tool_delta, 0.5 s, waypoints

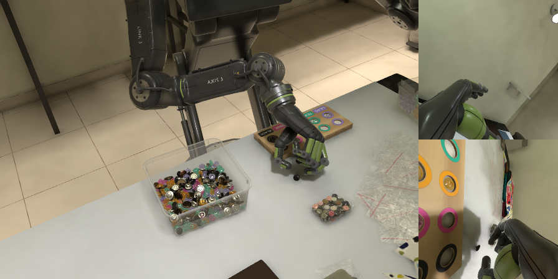R 125 578 592, -28 74 -61, 91 1 -41, 12, tips 17 27 107, 18 66 108, 6 44 74, -10 40 66, -22 39 59. L 294 212 619, -79 11 -60, -57 22 79, 96, tips 15 12 123, 21 -106 124, 4 -106 125, -13 -107 122, -28 -104 102. Camera 602, -5 62 78, 100 9 0

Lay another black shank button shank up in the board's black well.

R502500502502496504500t500500499i500500500m500500500r500500500l500500500 L500500500500500500500
